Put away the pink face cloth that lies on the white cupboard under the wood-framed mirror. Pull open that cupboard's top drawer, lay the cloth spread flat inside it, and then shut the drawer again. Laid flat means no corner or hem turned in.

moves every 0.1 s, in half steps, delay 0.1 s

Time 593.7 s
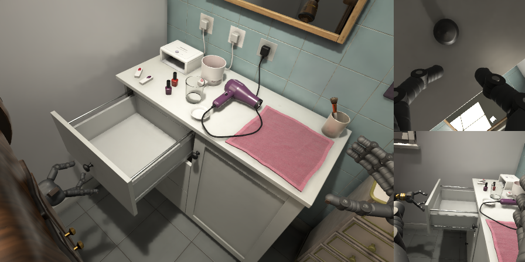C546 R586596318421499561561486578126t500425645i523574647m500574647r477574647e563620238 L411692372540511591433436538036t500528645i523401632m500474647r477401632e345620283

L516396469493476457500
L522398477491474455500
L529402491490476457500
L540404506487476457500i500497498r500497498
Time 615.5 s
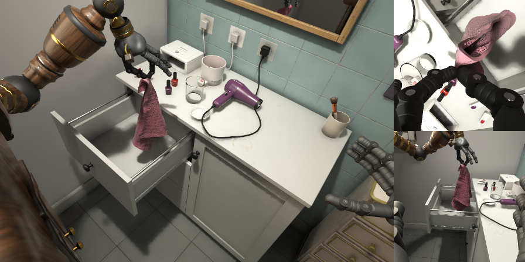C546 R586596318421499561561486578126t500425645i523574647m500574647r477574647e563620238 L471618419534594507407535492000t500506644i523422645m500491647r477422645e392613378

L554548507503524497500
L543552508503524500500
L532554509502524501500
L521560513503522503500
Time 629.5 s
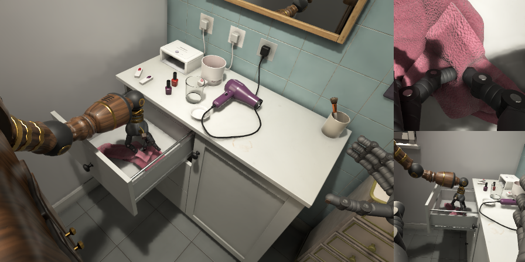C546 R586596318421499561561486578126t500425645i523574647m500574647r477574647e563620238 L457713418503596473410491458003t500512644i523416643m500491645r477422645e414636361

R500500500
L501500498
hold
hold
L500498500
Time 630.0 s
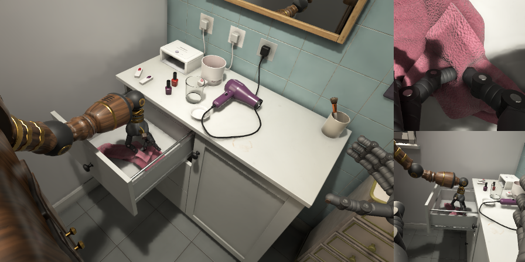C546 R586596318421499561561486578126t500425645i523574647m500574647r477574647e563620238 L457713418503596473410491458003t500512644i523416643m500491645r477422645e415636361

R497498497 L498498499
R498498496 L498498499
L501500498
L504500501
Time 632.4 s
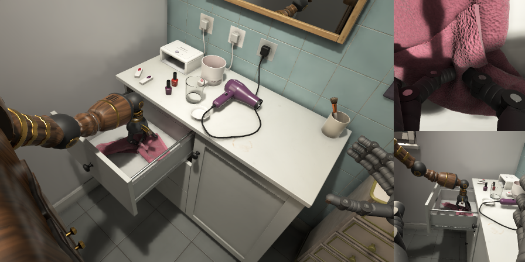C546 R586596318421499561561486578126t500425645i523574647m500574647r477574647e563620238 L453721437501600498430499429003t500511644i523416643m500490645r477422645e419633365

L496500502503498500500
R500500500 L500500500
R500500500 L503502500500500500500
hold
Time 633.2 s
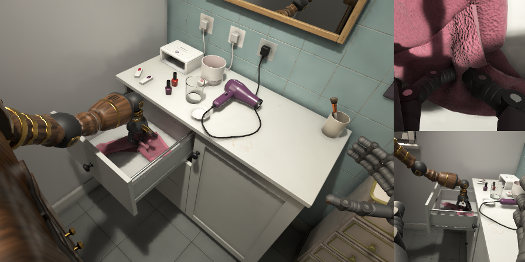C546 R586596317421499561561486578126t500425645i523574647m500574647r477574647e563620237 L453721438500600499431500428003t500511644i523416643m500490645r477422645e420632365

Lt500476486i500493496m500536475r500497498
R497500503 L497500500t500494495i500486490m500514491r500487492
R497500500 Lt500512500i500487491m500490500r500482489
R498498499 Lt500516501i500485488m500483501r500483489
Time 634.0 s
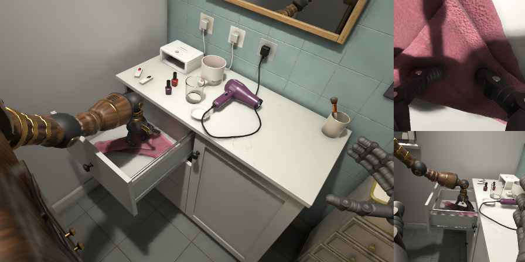C546 R586596318421499561561486578126t500425645i523574647m500574647r477574647e563620238 L453721438500600499431500428038t500529645i523398630m500474646r477400631e420632365

Lt500499500m500502500
L500500500t500487497i500502502m500516495r500503503
Lt500477493i500505504m500530488r500505505
Lt500474491i500507506m500534484r500507506
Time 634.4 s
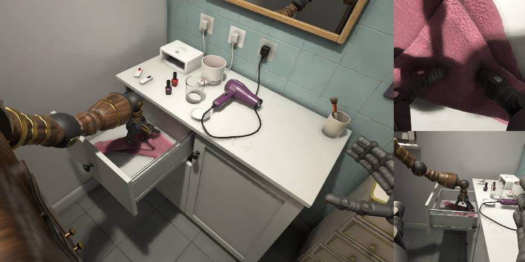C546 R586596318421499561561486578126t500425645i523574647m500574647r477574647e563620238 L452721438500600499431500428027t500526644i523398630m500481644r477399631e419632365

R501500498 L503490500t500483495i500506505m500518493r500507506
L501474498t500493500i500506505m500503502r500506505
L496464502500494500500t500497501i500507505m500499503r500507505
R497498497 L489462504500484500500t500498501i500506504m500497503
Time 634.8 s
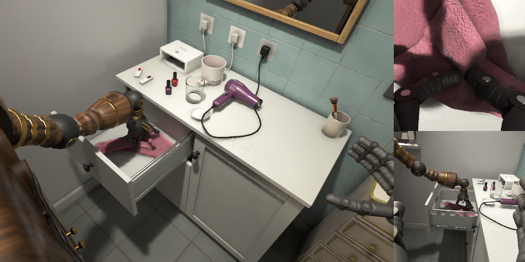C546 R586596318421499561561486578126t500425645i523574647m500574647r477574647e563620238 L453718438500600499431500428002t500514642i523406636m500495641r477407637e418633365

L488466505500478500500t500500501m500497502
R498498499 L489476506500474500500t500501501i500502501m500496502r500498499
R503500500 L493482508500474500500m500496502r500495496
L492484506500476500500t500509502i500489492m500487503r500488491
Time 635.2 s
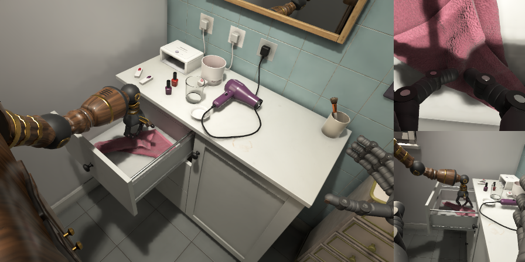C546 R586596318421499561561486578126t500425645i523574647m500574647r477574647e563620238 L450712439500600500445500417006t500514643i523411640m500491644r477412640e413633364

L490486505500478500500t500513502m500484503
L489488504500482500500i500490492r500491493
L490490502500484500500i500494495r500494495
L492490503500486500500t500504500m500497500
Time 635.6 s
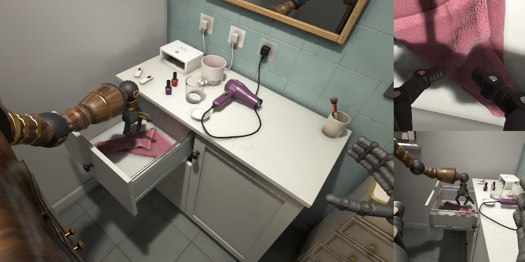C546 R586596318421499561561486578126t500425645i523574647m500574647r477574647e563620238 L448709440500600500458500409031t500525645i523401633m500476647r477400632e411632365

L496494502500492500500
R498498499 L496496499i500498498
hold
R499500504
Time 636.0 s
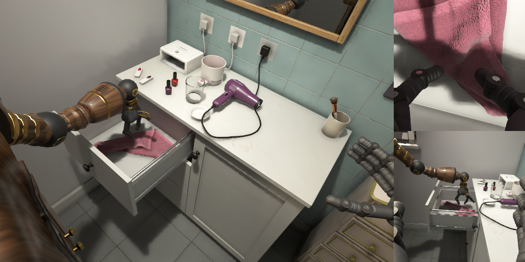C546 R586596317421499561561486578126t500425645i523574647m500574647r477574647e563620237 L448708440500600500463500407035t500527645i523398630m500474647r477398630e410632365

L499500502i500498498
hold
L500498500500504500500i500497497
L503500497500514500500
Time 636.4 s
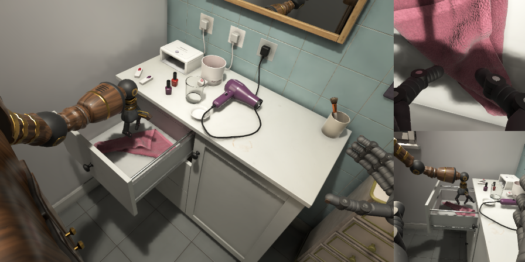C546 R586596318421499561561486578126t500425645i523574647m500574647r477574647e563620238 L447708440500600500463500407036t500527645i523400631m500474647r477398630e410632365

L504502493500526500500
R501500498 L506504490500536500500
L508504488500546500500
L509506487500554500500
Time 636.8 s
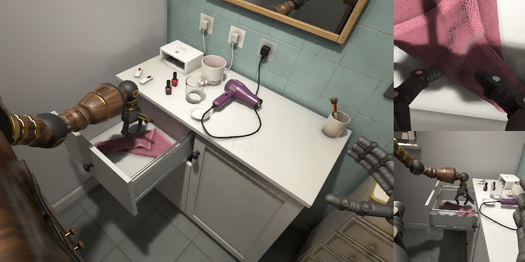C546 R586596318421499561561486578126t500425645i523574647m500574647r477574647e563620238 L448709439500600500443500418036t500527645i523400631m500474647r477398630e410633365

L507506485500558500500
L507506485500558500500
L509506487500556500500
L509504487498554499500
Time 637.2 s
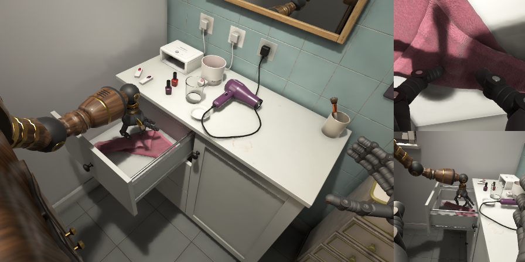C546 R586596318421499561561486578126t500425645i523574647m500574647r477574647e563620238 L450710436500600500414500449036t500527645i523400631m500474647r477398630e410635363

L508506488498548499500
L508510488500542500500
L503516487500534500500
L505526488500520500500
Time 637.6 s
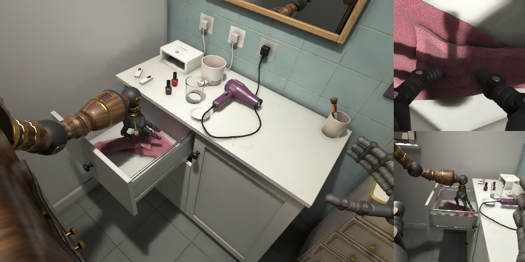C546 R586596318421499561561486578126t500425645i523574647m500574647r477574647e563620238 L452712433500600499402500482036t500527645i523400631m500474647r477398630e410636361

R500498500 L505536491500508500500
L509534492
R502500501 L507524495
hold
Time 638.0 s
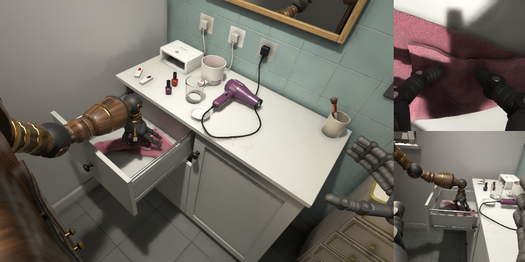C546 R586596318421499561561486578126t500425645i523574647m500574647r477574647e563620238 L453719431500600499401500488036t500527645i523400631m500474647r477398630e413637360

hold
L498500499
L496500499
hold
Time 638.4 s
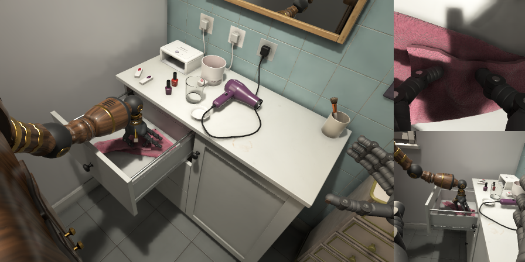C546 R586596318421499561561486578126t500425645i523574647m500574647r477574647e563620238 L453720431500600499401500488036t500527645i523400631m500474647r477398630e414637360

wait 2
L500500500t500495500i500498498m500505500
R500500500 L500502500
Lm500505500
Lt500495500m500505500
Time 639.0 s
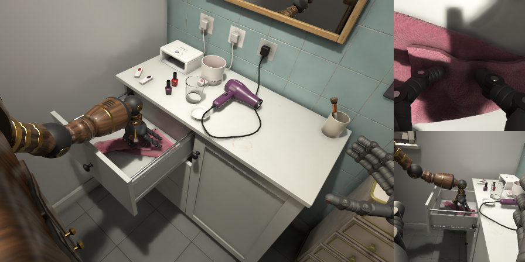C546 R586596318421499561561486578126t500425645i523574647m500574647r477574647e563620238 L453720431500600499401500488030t500525645i523400632m500477647r477398630e414637360

Lt500495500m500505500
Lm500505500
Lt500495500m500505500
Lt500495500m500505500
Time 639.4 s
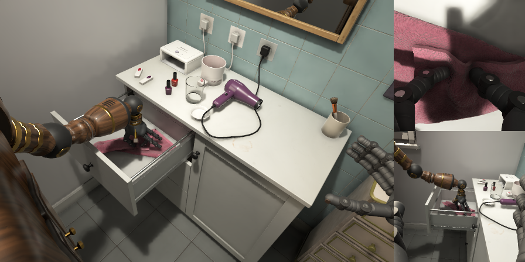C546 R586596318421499561561486578126t500425645i523574647m500574647r477574647e563620238 L453720431500600499401500488020t500520645i523401632m500482647r477398630e414637360

L500500500m500506500
Lt500495500m500506500
R498498499 L500498500t500495500m500506500
L498500499t500495500m500506499
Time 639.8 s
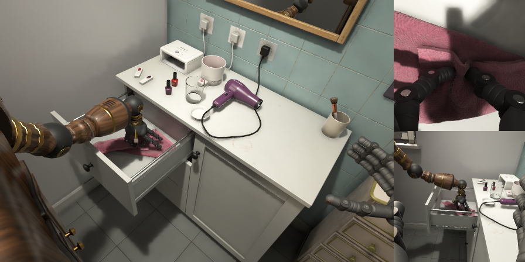C546 R586596317421499561561486578126t500425645i523574647m500574647r477574647e563620237 L453720431500600499401500488010t500515645i523401632m500488647r477398630e414637360

R500500503 Lt500495500m500507499
L497500500t500495500m500507499
Lt500494500m500507499
Lt500497499m500505498
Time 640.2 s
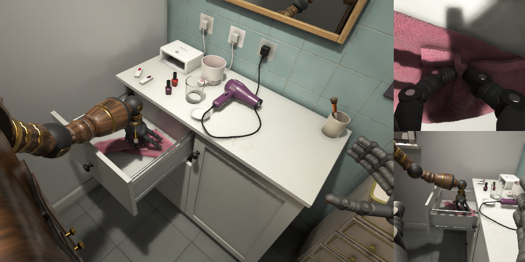C546 R586596318421499561561486578126t500425645i523574647m500574647r477574647e563620238 L453720431500600499401500488004t500512646i523401632m500491648r477398630e414637360

L501498498500502500500t500484492i500499499m500525486r500502501
L502490491498506499500t500472483i500502501m500542471r500504504
L500480482496508499500t500466477i500505504m500549459r500506505
L495472472493512499500i500505504m500548460r500506505
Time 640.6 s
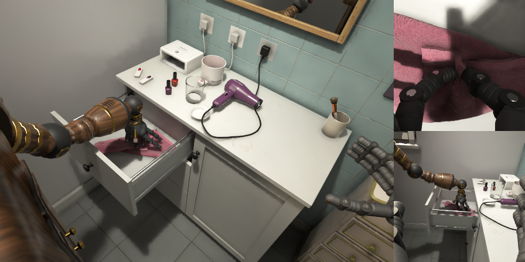C546 R586596318421499561561486578126t500425645i523574647m500574647r477574647e563620238 L453719431501600499401500489001t500510645i523402634m500491648r477400631e413637359

L493466465490516496500i500504503r500506505
L490464454487518497500i500503502r500506505
L489464446487518497500t500467478r500507505
L487470439484518497500i500502501r500504503
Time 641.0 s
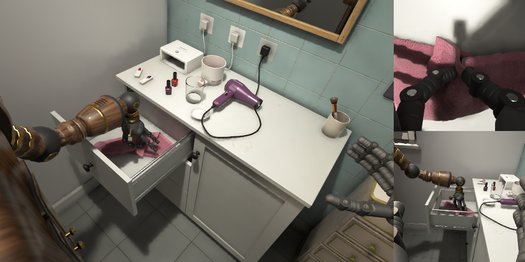C546 R586596318421499561561486578126t500425645i523574647m500574647r477574647e563620238 L452713423502600492400502500001t500510645i523409639m500492647r477406637e405639356

L484478433484514497500i500503502r500503502
R498498499 L482490435486510498500i500503502
L481500439486508498500i500503502
L488512447486506501500i500501501
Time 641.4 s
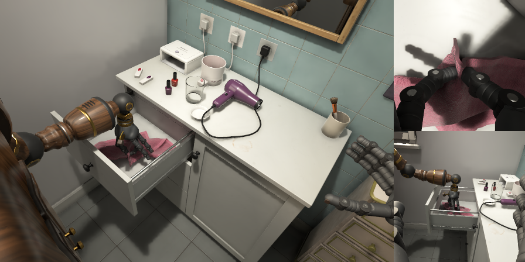C546 R586596318421499561560486578126t500425645i523574647m500574647r477574647e563620238 L448708408502598481401504511000t500510645i523412641m500492647r477411640e395640351

L491520455487504502500r500501500
R500500500 L493522462490502502500
L489522470490500502500i500498499r500502501
L491520477492500503500r500505502
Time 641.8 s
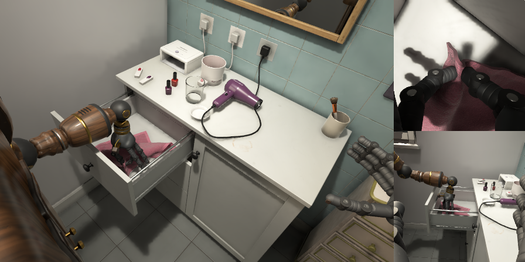C546 R586596318421499561561486578126t500425645i523574647m500574647r477574647e563620238 L446711398501596473401505513000t500510645i523413641m500492647r477413641e393642347

L494518482493500502500r500505503
L495510490r500505502
Lr500504502
hold
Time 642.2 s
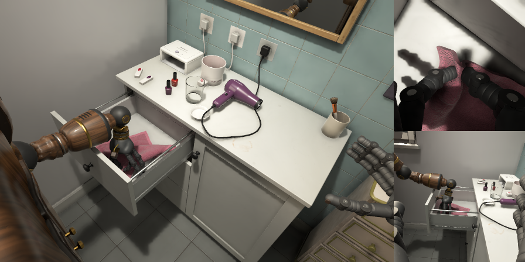C546 R586596318421499561561486578126t500425645i523574647m500574647r477574647e563620238 L445715394500595468401504513000t500510645i523412641m500492647r477418643e394643346

Lr500503501
hold
L500500500
L501502498491504498500
L501506498481506497500
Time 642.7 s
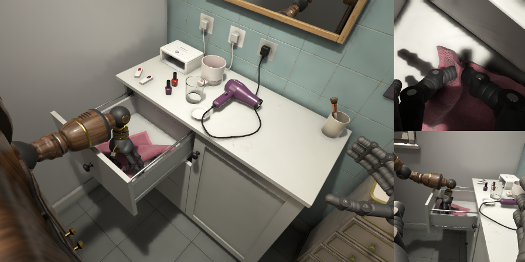C546 R586596318421499561561486578126t500425645i523574647m500574647r477574647e563620238 L445715394500595468401504513000t500510645i523412641m500492647r477422645e393643346

L503508500474510496500
L503510500470510495500
L501508498471510494500
L501506496473510495500
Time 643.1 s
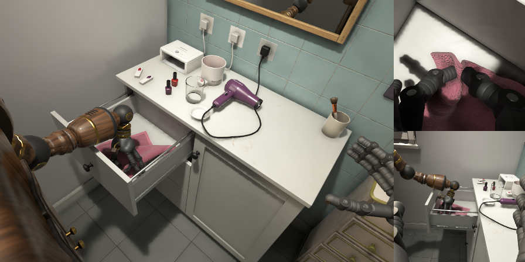C546 R586596318421499561561486578126t500425645i523574647m500574647r477574647e563620237 L445717394500587452402510518000t500510645i523412641m500492647r477422645e402641352

L500506497479508497500
L500506500484504497500
L500502500491502498500
hold
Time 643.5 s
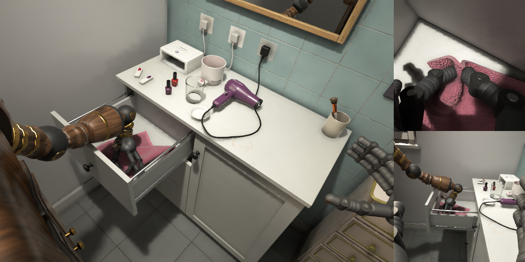C546 R586596318421499561561486578126t500425645i523574647m500574647r477574647e563620238 L445718393500578437404516521000t500510645i523412641m500492647r477422645e412638358

hold
hold
hold
hold
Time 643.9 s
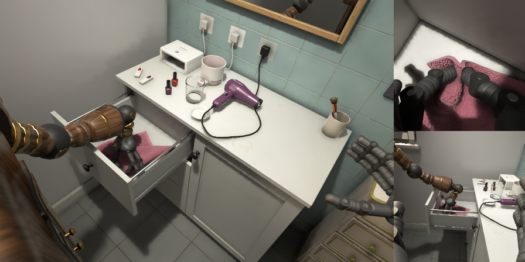C546 R586596318421499561561486578126t500425645i523574647m500574647r477574647e563620238 L445718393500577437404517521000t500510645i523412641m500492647r477422645e413637359

Lt500471481i500498498m500544466r500497499
Lt500485491i500496497m500526484r500489494
Lt500504499i500488491m500500497r500484491
Lt500511500m500489499r500482489
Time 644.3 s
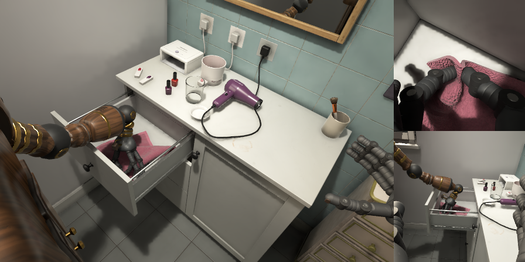C546 R586596318421499561561486578126t500425645i523574647m500574647r477574647e563620238 L445718393500577437404517521001t500510645i523413641m500492647r477419643e413637359

Lt500512500m500488499r500484489
Lt500511500i500496497m500488500
L503500500t500504500i500496496m500496500
Li500496496m500500501
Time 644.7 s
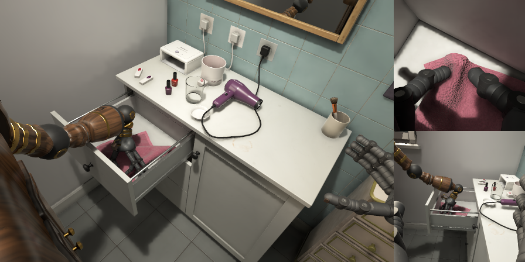C546 R585596318421499561560486579126t500425645i523574647m500574647r477574647e563620238 L445718393500577437404517521022t500521645i523401633m500481646r477399631e412637359

L503500500t500499501
hold
Lt500499500
hold
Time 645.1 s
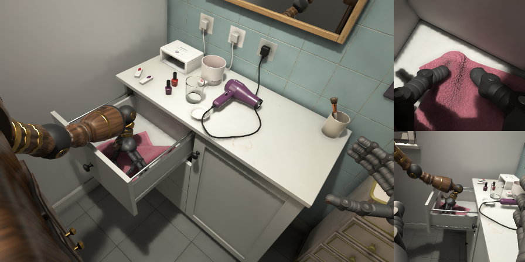C546 R586596318421499561561486578126t500425645i523574647m500574647r477574647e563620238 L446718393500577437404517521023t500521645i523398629m500481647r477398630e413637359

L498488499
L497468500
L500454513504500498500
L504448535512498495500
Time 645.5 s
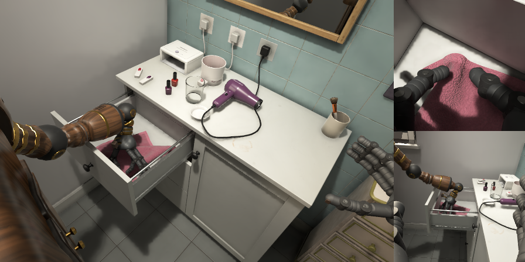C546 R586596318421499561561486578126t500425645i523574647m500574647r477574647e563620238 L446714393500578437404517521022t500521645i523397629m500481647r477398630e411638358

L511452560521496491500
R498498499 L514458581529494488500
L518468595536490486500
L517478602540490484500
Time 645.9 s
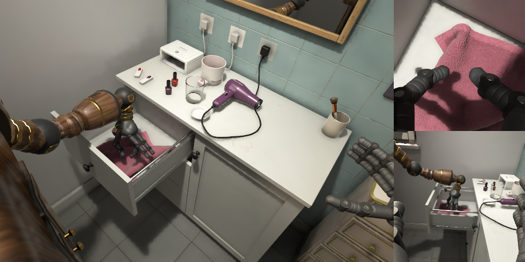C546 R586596317421499561561486578126t500425645i523574647m500574647r477574647e563620237 L449705408507588452404520522022t500521645i523397629m500481647r477398630e406635361

L517490602543490484500
L519500601546490484500
R498498499 L518514595546488484500
L516530585543488484500
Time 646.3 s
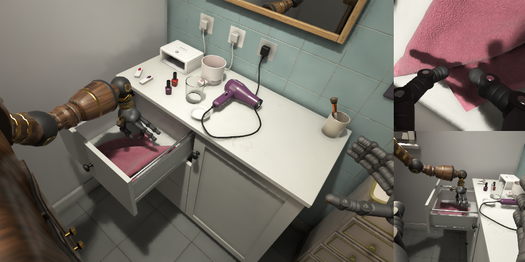C546 R586596318421499561561486578126t500425645i523574647m500574647r477574647e563620238 L453703431521596483405524521022t500521645i523397629m500481647r477398630e403632365

R500500500 L513546567537490487500
L509556548531494492500
L505560525520496496500
L499556507
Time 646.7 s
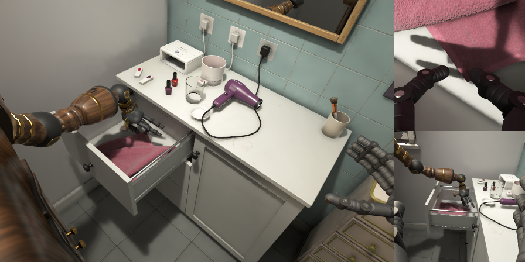C546 R586596318421499561561486578126t500425645i523574647m500574647r477574647e563620238 L455714445528596508406526521022t500521645i523397629m500481647r477398630e406632365

L502546501
L506536500
L507524498
hold
